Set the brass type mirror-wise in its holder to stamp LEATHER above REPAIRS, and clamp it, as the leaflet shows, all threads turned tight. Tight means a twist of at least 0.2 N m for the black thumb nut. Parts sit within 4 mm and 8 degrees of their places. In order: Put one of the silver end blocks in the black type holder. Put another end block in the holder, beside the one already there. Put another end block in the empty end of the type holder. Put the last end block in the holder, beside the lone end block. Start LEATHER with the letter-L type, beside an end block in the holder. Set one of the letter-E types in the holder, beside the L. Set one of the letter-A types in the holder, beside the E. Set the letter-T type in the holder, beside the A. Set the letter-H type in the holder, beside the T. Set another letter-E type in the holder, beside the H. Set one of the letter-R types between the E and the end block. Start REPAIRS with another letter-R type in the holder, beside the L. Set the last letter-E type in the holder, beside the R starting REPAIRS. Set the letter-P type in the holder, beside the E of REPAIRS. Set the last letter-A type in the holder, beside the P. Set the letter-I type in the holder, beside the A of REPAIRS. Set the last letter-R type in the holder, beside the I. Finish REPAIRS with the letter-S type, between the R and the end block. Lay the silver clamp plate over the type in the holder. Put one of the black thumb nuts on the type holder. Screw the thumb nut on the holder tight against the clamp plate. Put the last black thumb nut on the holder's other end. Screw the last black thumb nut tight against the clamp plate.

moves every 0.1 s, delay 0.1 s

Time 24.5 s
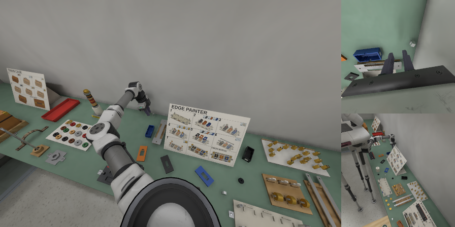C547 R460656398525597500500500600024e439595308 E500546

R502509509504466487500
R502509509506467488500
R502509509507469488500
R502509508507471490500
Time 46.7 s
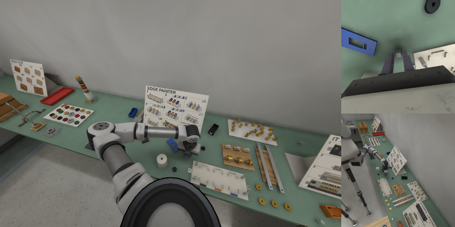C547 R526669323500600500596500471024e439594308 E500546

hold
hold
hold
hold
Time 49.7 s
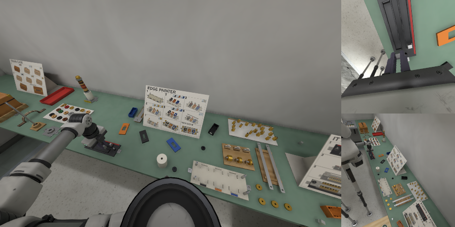C547 R403659329501600500527500596012e413586241 E500546

hold
hold
hold
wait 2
R500505500
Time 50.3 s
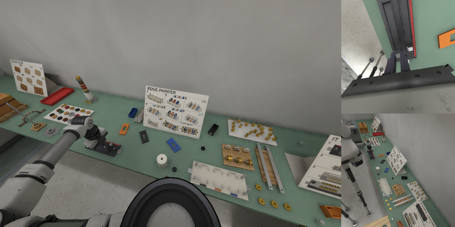C547 R402661329500600500526500597012e413587241 E500546

R500510500
R500511500
R500510500
R500508500
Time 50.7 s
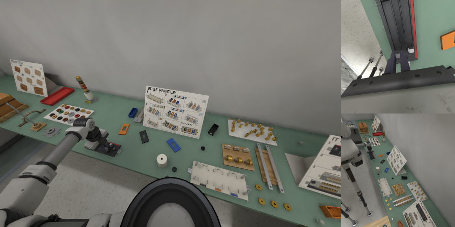C547 R402664329500600500526500597012e413589241 E500546

R500507500500499500500
R500505500
R501504500
R502503499
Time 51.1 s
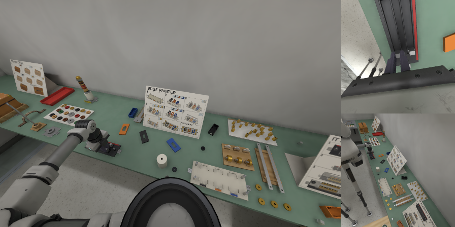C547 R402667329500600500525500597012e413590242 E500546

R503502499
R502501499
R501502500
hold
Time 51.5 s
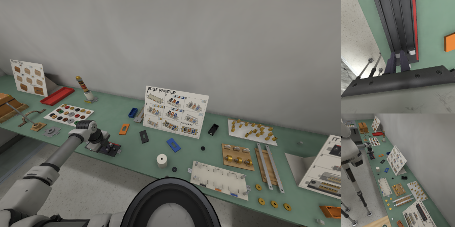C547 R403668329500600501525500597012e413591242 E500546

hold
R501501500499500500510
R501501500499500500509
hold
hold
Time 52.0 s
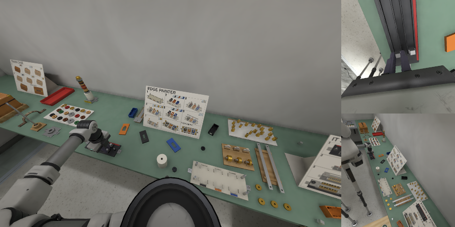C547 R403668329500600500525500597021e413591242 E500546

hold
hold
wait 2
R501482500500501500503
R506465500500503500500
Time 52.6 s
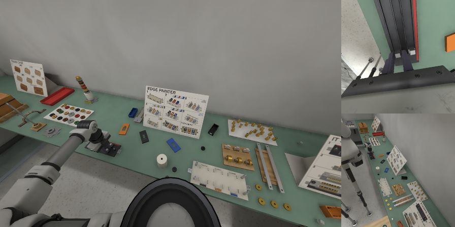C547 R404668329500600499525501597021e413591242 E500546

R526465502500505500500
R547476505500506500500
R560486507500507500500e499494507
R563492508500508499500e500500514
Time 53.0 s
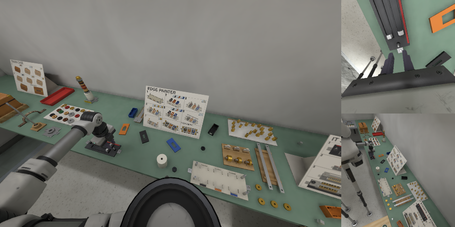C547 R418654331499600500533500594024e413583242 E500546

R564496507500509499500e500502519
R564499507500510500500e501501526
R565502506500510499500
R565500507500510499500
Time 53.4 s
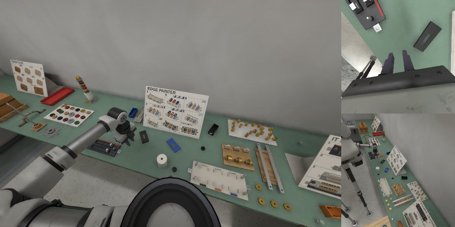C547 R446653335499600500546500589024e413584250 E500546

R565500505500511500500
R564500504500511500500
R564500503500512499500e512505545
R564500502500512499500e516509547
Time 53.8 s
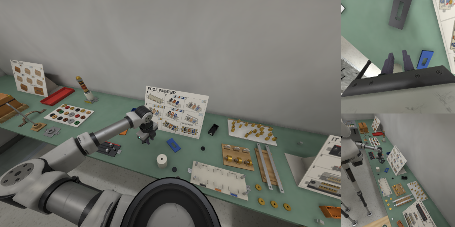C547 R474653337499600500560500580024e415584267 E500546

R564500501500512499500
R565500500500513500500
R565500497500513500500
R564500495500513499500
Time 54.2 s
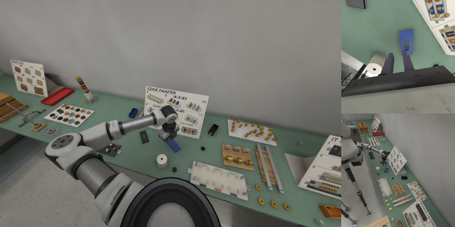C547 R503654338499600500574500567024e424587290 E500546

R563500491500513499500e538507547
R562500486500514500500e542508545
R561500481500514500500e544508541
R560499477500513499500
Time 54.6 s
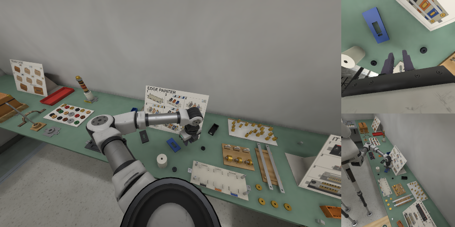C547 R530653334499600500586501550024e441588311 E500546

R557499472500513499500
R555500467500514500500
R553500464500514500500
R552500462499514499500
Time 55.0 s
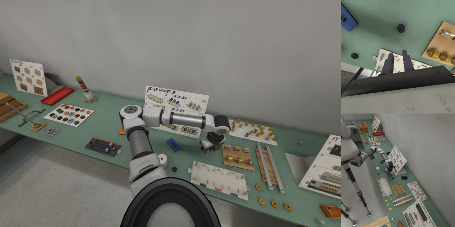C547 R555653321499600500595501531024e463589327 E500546

R552500462499513499500e561507517
R552500463500513500500e566509512
R553500463500513500500e566505508
R553500463500513499500e567501502
